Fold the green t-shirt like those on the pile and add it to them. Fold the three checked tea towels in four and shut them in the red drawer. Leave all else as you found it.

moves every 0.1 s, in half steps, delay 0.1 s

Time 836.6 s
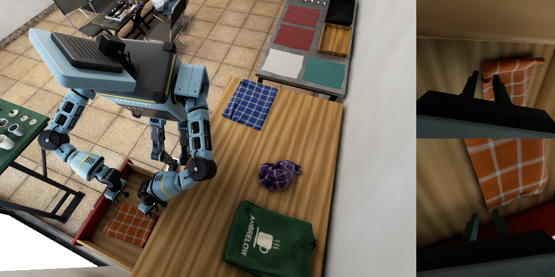C560 R362787321484596478465473410033e311700367 L414787303494596472447473420032e485699329

R505474511 L505472511
R502490501 L500490503502498497500
hold
L498502499500500500500
L500502500
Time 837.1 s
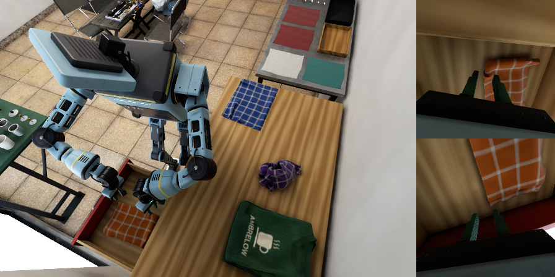C560 R363781323486598483464479409033e309696366 L415781305498597477449479417032e485695328

hold
hold
L500502500
hold
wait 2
R498478499504500498500 L498478499504496498500
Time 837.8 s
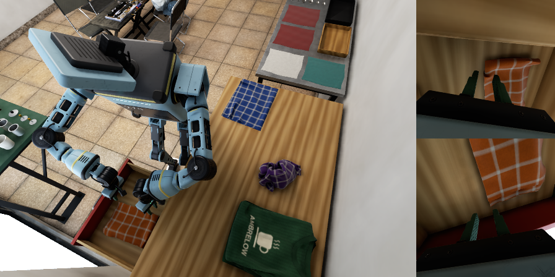C560 R363781323486598483464479409033e310696366 L415781305498597477449479417032e485695328

R495452496510500497500 L495452496508494496500
R496434492512500497500 L495434494512492494500
R498426489514500495503 L497426490515490493503e488456489
R499422484514500495500 L500420483512488494500e488452489
R500420480514502495503 L502418480512488494503e491456491
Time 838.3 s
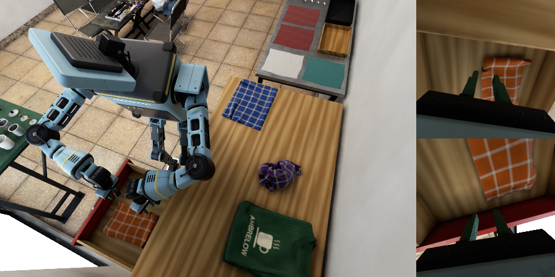C560 R362767322489599491464488408036e307688365 L414768304503599485454488412035e484688326

R506422475511500495500 L506422477511490495500
R511426471510500497500 L510426473510492497500
R513440472508500499500 L514440473508492496500
R513452475506500499500e521472485 L513450475505494496500
R508474486 L505472486504496498500
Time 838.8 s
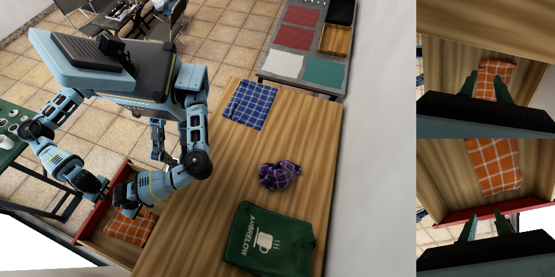C560 R364747315493600501463499407039e310679362 L416747297509599494462498408038e483678325

R502492497501500498500 L501490496
hold
R498500499
hold
B499501504
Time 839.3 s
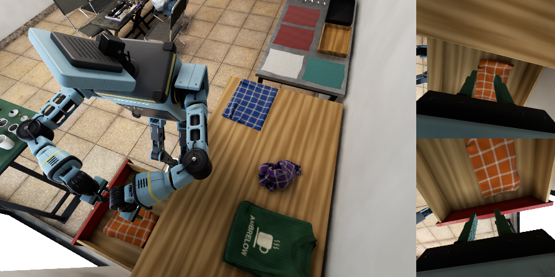C560 R365744313494600503463500407039e311677361 L417744295510599496464500407038e483676325

B496504511
B492507518
B489509525
B487511533
B484514540
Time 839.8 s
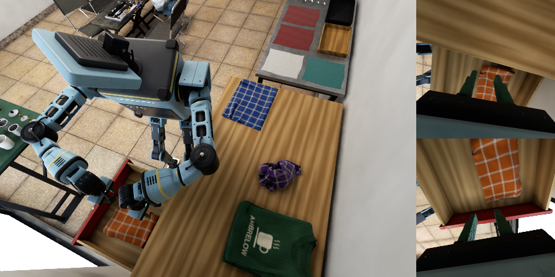C560 R375744313494600503468500405039e318677358 L427744298510599497468500405038e491676331

B481516546
B479518551
B477520558
B474521562
B472523567
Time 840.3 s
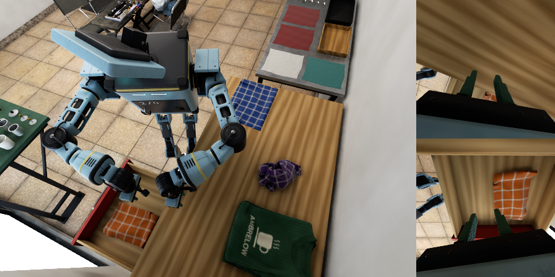C560 R409744316493600501486500401039e345677350 L463744311510599499487500401038e520676355

B470524572
B469525575
B468526578
B467527580
B466527581
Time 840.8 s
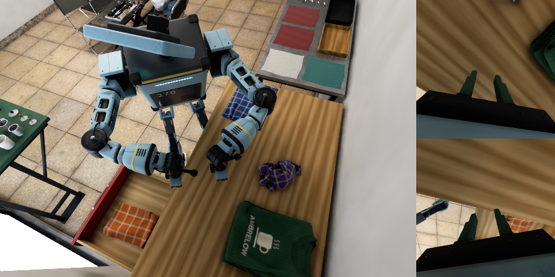C560 R457744333493600500514501401039e386677348 L511744344510599502514500401038e553676402

B465527582
B465527583
B466527581
B467527579
B468526578
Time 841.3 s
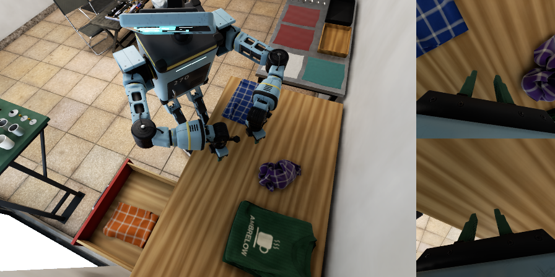C560 R504743368494600497544500410039e432677360 L552744395509599504545500411038e574676463

B469525576
B470524572
B472523568
B474522565
B476520558
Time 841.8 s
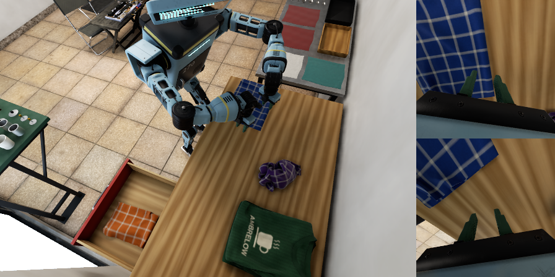C560 R535744411495600496568500427039e468677383 L573744450508599507568500427038e575676522

B478518553
B481516547
B484514541
B486513534
B489510527
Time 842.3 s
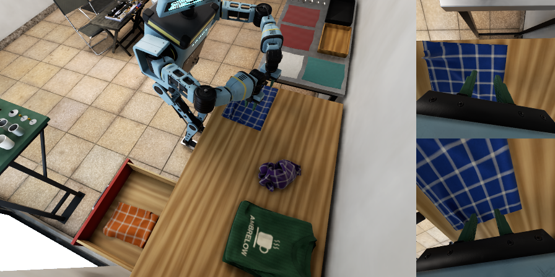C560 R548743444496600495581500442039e489677404 L578744490506599508581500442038e566676561

B492507520
B495504513
hold
hold
hold
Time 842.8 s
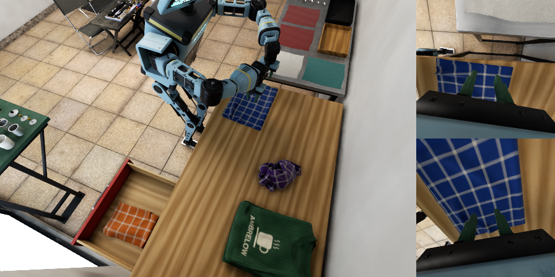C560 R551743456496600494585500447039e495677412 L578744504506599509585500447038e561676574

hold
hold
hold
B503495501
B507487502
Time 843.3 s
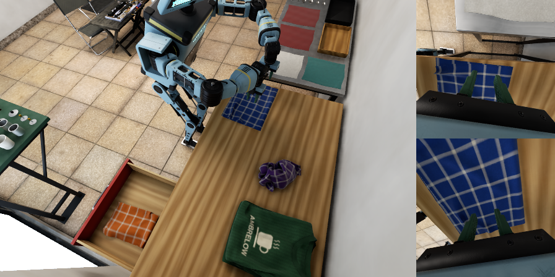C560 R552743456496600494585500447039e494677412 L578744504505599509585500447038e561676574

B511481504
B512480504
B510484503
B505492502
hold
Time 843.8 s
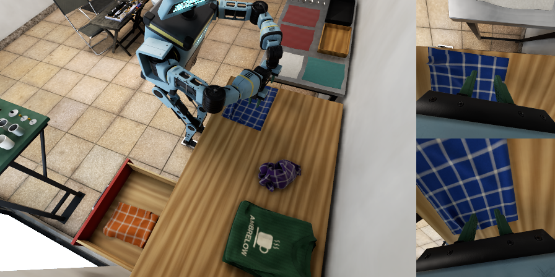C560 R554744447496600495585501448039e497677402 L580744495505599509586500448038e562676565

hold
hold
hold
hold
hold
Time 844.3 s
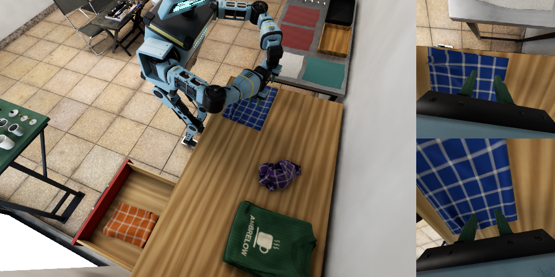C560 R554744447496600494586500448039e497677402 L580744495505599509586500448038e562676565

hold
R490500507500508500500 L502498494499508502503
R478500514501514498503 L504498488499514502500
R473500517501518498500 L504496484499518502500
R470500521501520498500 L506496482498520503500
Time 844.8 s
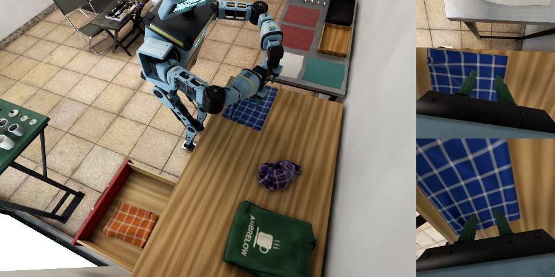C560 R552744449496600495583500444041e497677401 L581743494505600508583500444041e562676564

R466500523501524498500 L507496480498522503500
R466500523501526498500 L505498479496526502504
R465498524501526498500 L505498476496528502500
R464500526504528498503 L505498476498528503500
R466500527504530498500e495500494 L503498472498530503500
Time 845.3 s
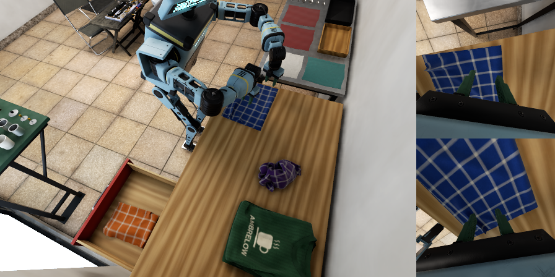C560 R543743455497600496568499426042e495678399 L582743488504600505568501426045e562677560

R467500528501530498500 L503498472496530502503
R470500528501532498500 L501498471496532502500
R473500527502532497500 L498500472496532505500e494496474
R477500528501534498500 L497500470498532503500
R480500528503534500503 L497500470497534500505
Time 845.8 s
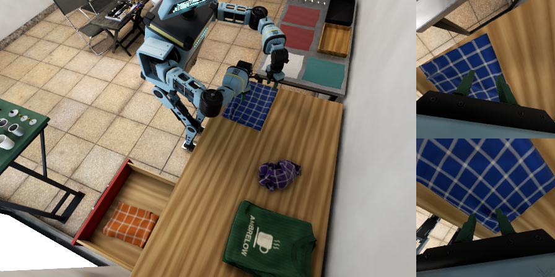C560 R534743463499600499543499410045e494679398 L583742481501600501543501410048e560677553

R483502527502534501500 L497502470499534502500
R483504527502534501500 L497502470500534500500
R483506527500534503500 L494504471500534500500
R485506524499532502500 L494508471500534500504
R487504525500532500500e511502513 L494508471500532500500
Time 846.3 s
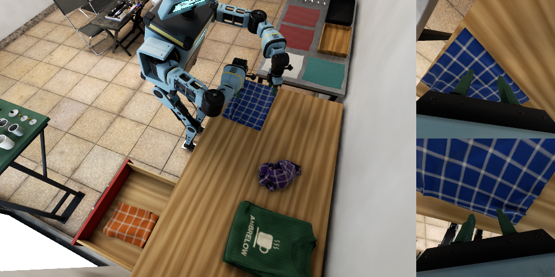C560 R529744470498600500511501401048e496682401 L581743472500600500512500401053e558678545

R488506523502532501503 L493510473498530499500
R491508523500530503500 L493510473498530499500
R494508523499528502500 L493510473500530500504
R495508521500528500500 L492508474500528500500
R494508518500526500500 L492510477500526500500
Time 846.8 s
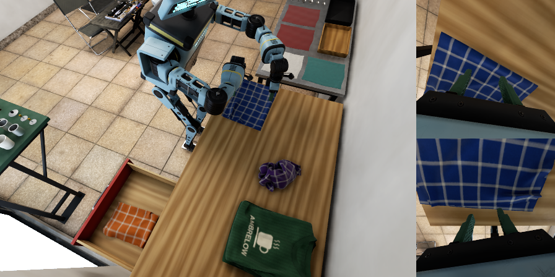C560 R526746477497600501481500402051e499684405 L579745465500600500481500402061e555680537

R497506518500522500500 L494510478500522500500
R498506516502522501500 L492510480498522499500
R501508513502520501500 L493508483500520497500
R501506513500516500500 L492508484500516500503
R500502507500508500500 L495504489500508500500
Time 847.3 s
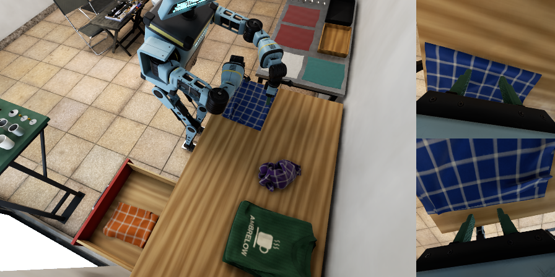C560 R526748481497600502460500409051e501687408 L577748459500600500460500408061e551682531

hold
hold
R500500500500500500500 L502500501500500500500
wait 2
R500508500 L499512502e500500500
R500516500 L498526503e498506499
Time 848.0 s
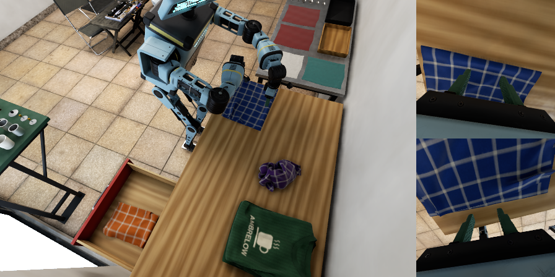C560 R525748482497600502456500410051e501688409 L577748457500600500456500410064e550682529

R499520502 L496536502
R499524502 L495540504
R499526502500502500500 L495544504
R500524500 L496542502500498500500
R499522502 L495538504
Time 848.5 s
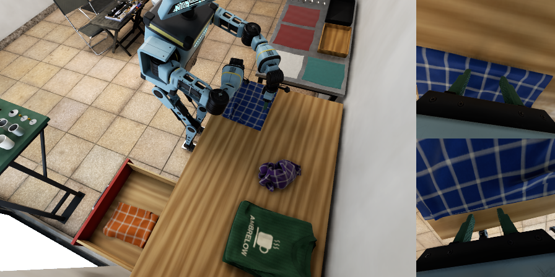C560 R525754482497600502456500410051e500691410 L576758458500600500456500410064e549686529

R499518502 L496530502
R500508500 L497516500
L498504499500500500497
hold
hold
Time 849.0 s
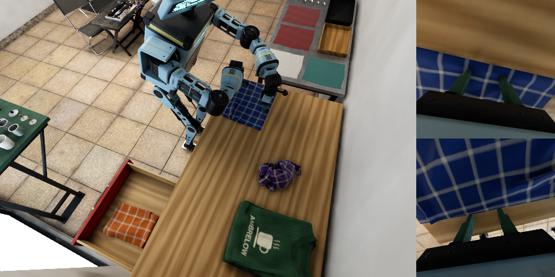C560 R525758483497600502456500410051e500693410 L575764459500600500457500410062e548690528

L500504500
hold
hold
L500504500500500500496
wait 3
L498504499499500502493
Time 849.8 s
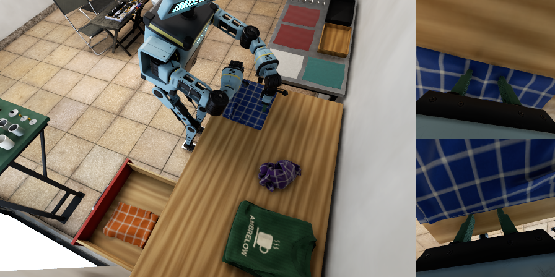C560 R525758483497600502455500410051e500693410 L575764459500600500457501410058e548690528

hold
L499504502
hold
L500504500500500500495
hold
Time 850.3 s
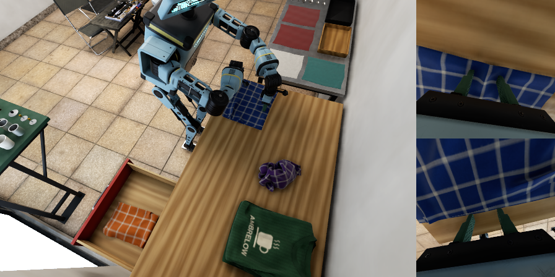C560 R525758482497600502455500410051e500693410 L575764459500600500457500410047e548690528

L498504499
hold
L498504499500500500493
hold
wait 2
L500504500499500502494
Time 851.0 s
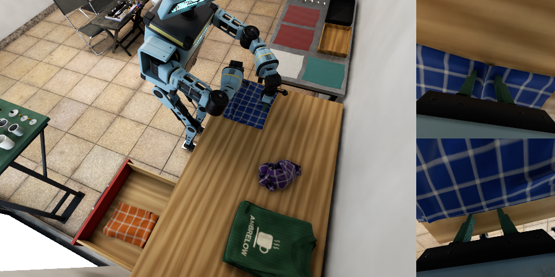C560 R525758483497600502455500410051e500693410 L575764459501600500457501410040e548690528

hold
hold
hold
L500504500500500500494
hold
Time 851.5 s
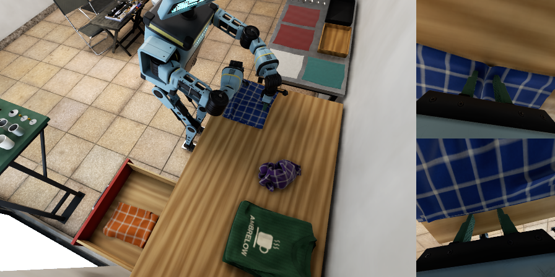C560 R525758483497600502455500410051e500693410 L575764459500600500457500410029e548690528

L498504499
hold
L498504499500502500494
hold
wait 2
L499504502499500502493
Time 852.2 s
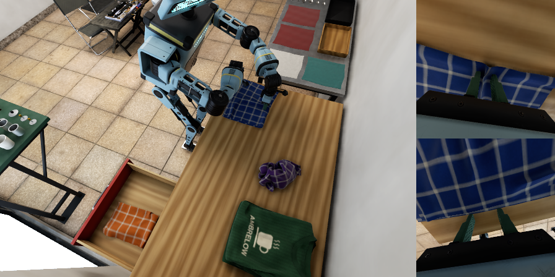C560 R525758483497600502455500410051e500693410 L575764459500600500457500410023e548690528

hold
L500504500
hold
L499504502500500500494
hold
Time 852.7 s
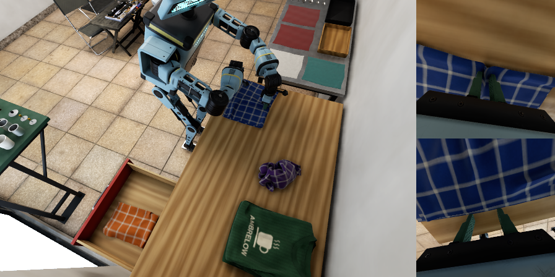C560 R525758483497600502455500410051e500693410 L575764459500600500457500410016e548690529

hold
hold
L502504501502500501496
hold
hold
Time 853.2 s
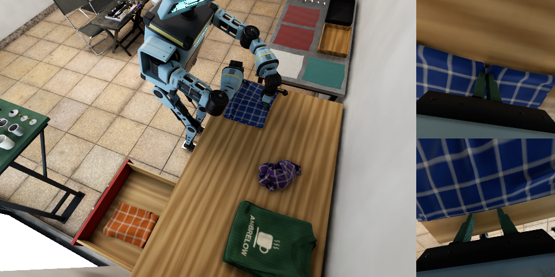C560 R525758483497600502455500410051e500693410 L575764459500600500457500410006e548690529

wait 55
L503498500
L506490499
L505490496
L505494496500500500495
L505496496
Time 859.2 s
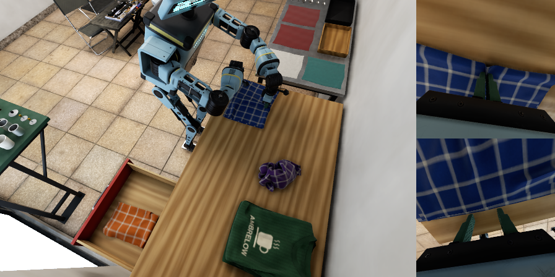C560 R525758482497600502455500410051e500693410 L576763459500600500457500410004e548689528

L508496496
L508498496
L507498497
hold
hold
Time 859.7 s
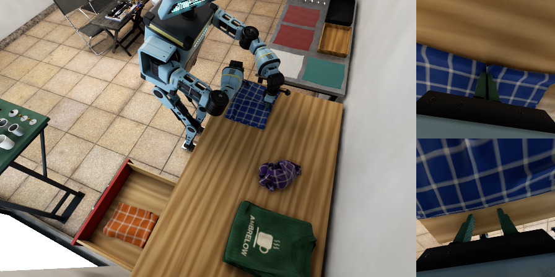C560 R525758482497600502455500410051e500693410 L578762458500600500457500410002e546689526

hold
R501508498
R504514498 L500500500
R504518498e503502502
R506520499
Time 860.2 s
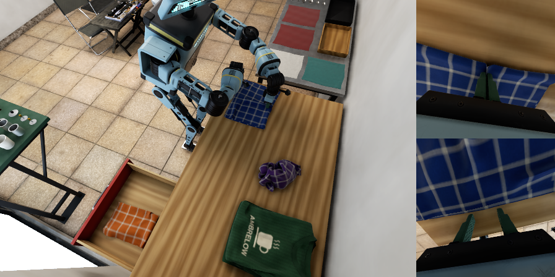C560 R526760482497600502455500410051e500694410 L578761457500600500457500410002e546689526

R506518499
R506514499
R503510500
hold
hold
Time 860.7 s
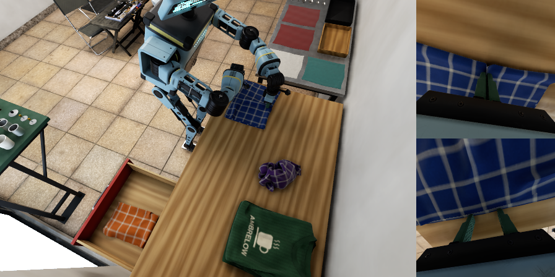C560 R527763482497600502455500411051e500695411 L578761458500600500457500410002e547689526

hold
L503500500
L505498496
L507498497
L507498497
L507498497
L505498496
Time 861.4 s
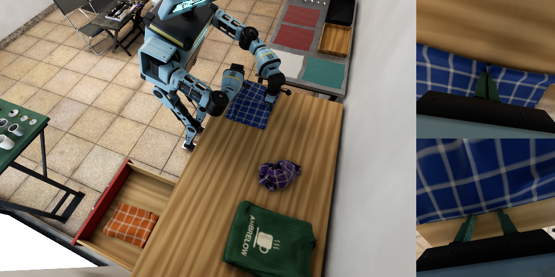C560 R527763482497600502455500410051e500695411 L579761457500600500457500410002e546689524

L508500496
L508500496
hold
hold
hold
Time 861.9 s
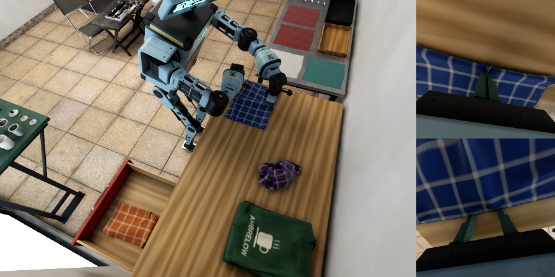C560 R527763482497600502455500411051e500695411 L580761456500600500457500410002e544689522

hold
hold
L503498500
hold
L501500498
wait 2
R501496498
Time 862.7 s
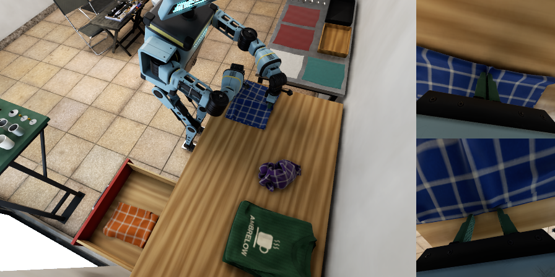C560 R527763482497600502455500411051e500695411 L580761456500600500457500410002e544689522

R501488498
R507488497
R511498495 L500500500
R508510496
R501518498
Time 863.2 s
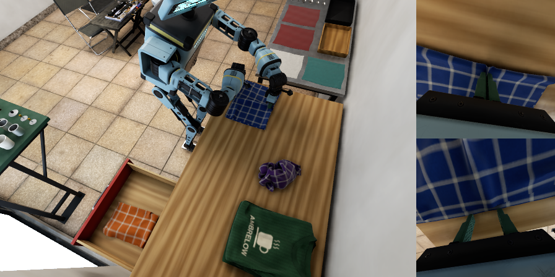C560 R528761481497600502455500410051e500694410 L580761456500600500457500410002e544689522

R500512500
R500506500
hold
hold
R500506500500500500496
hold
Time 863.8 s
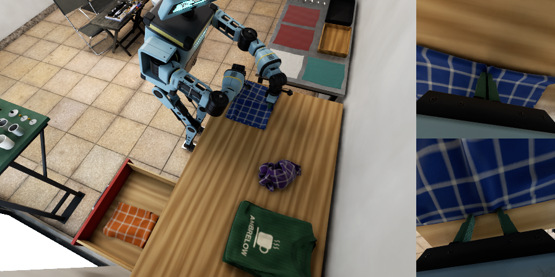C560 R529763481497600502455500410051e500695411 L580761456500600500457500410002e544689522

hold
hold
R500506500499500502495
hold
hold
hold
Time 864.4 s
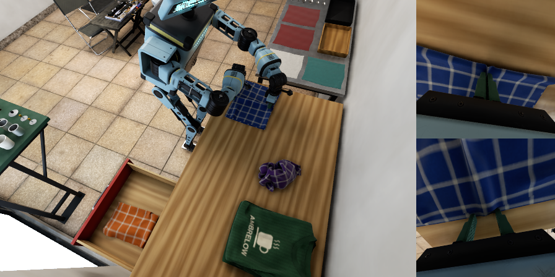C560 R529763481497600501455500410042e500695411 L580761456500600500457500410002e544689522

R498506499500500500495
hold
hold
hold
R498506499502500501495
hold
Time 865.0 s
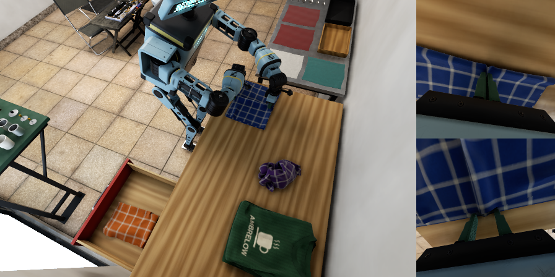C560 R529763481497600502456500410032e500695411 L580761456500600500457500410002e544689522

R498506499499500502500
hold
R500506500500500500495
hold
hold
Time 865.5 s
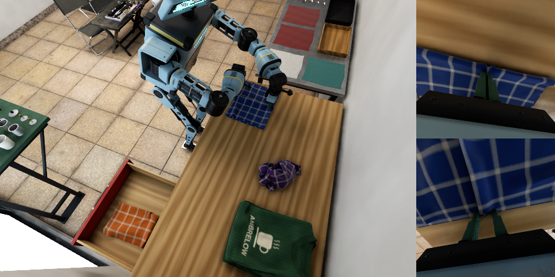C560 R529763481497600502456500410027e500695411 L580761456500600500457500410002e544689522

hold
R498506499499500502496
hold
hold
hold
R498506499502500501494
